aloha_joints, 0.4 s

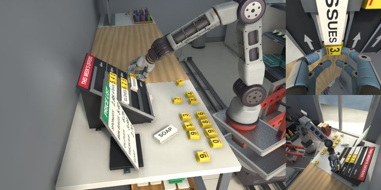R joints 26 9 111 -54 33 44, 800 -358 103, 32 -64 -70, 74 -29 60, 32, tips 18 -22 146, 18 26 147, -18 13 144, -18 -13 144. Torso joints 158. Base. Camera 1222 576 629, -38 -75 -55, -88 47 -4
[0.455, 0.151, 1.943, -0.935, 0.570, 0.776, 0.26, 0.018, -0.022, 0.146, 0.018, 0.026, 0.147, -0.018, 0.013, 0.144, -0.018, -0.013, 0.144, 0.158, 0.000, 0.000, 0.000]

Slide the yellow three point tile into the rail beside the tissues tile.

[0.390, 0.151, 1.949, -0.959, 0.612, 0.844, 0.13, 0.019, -0.016, 0.144, 0.018, 0.013, 0.144, -0.018, 0.013, 0.144, -0.018, -0.013, 0.144, 0.158, 0.000, 0.000, 0.000]
